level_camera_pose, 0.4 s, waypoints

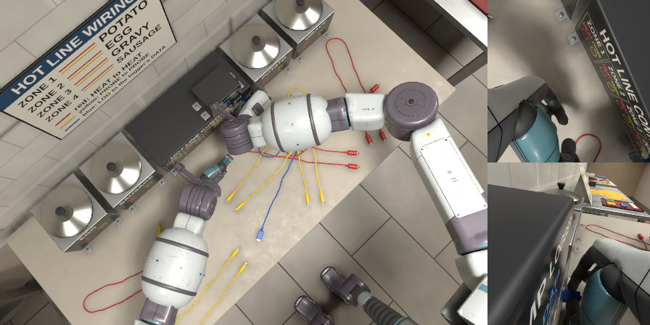R -6 1218 418, -23 91 35, 79 -3 61, 5, tips 19 40 132, 26 75 137, 8 56 78. L -74 1176 211, 55 45 71, 40 -88 25, 14, tips 24 -34 133, 26 -83 135, 8 -54 93. Base. Camera 1260, -2 98 17, 100 2 0
R499804354477591535579497561005t500500500i500500500m500500500 L482794303555545571540412525014t500500500i500500500m500500500 B500500500

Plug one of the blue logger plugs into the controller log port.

R501800352477591534579497561018t503489502i499511498m500499506 Li499500500
